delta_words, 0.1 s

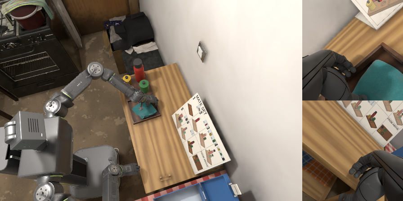R -169 1250 151, 1 100 0, 96 -1 28, 40, tips 13 13 104, 17 65 105, 4 66 105, -10 66 102, -23 67 92. L -45 1262 591, 0 100 0, -95 0 -31, 46, tips 13 -10 104, 18 -68 105, 3 -69 105, -11 -69 102, -23 -70 92. Base. Camera 1300, -4 90 44, 100 4 0

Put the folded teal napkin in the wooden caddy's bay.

R right 0 open 1t500500500i500499500m500501500r500499501l500499500 L right 4 up 1 away 2 tipaway 0 close 1t500500500i500500500m501500499r500500500l500500500
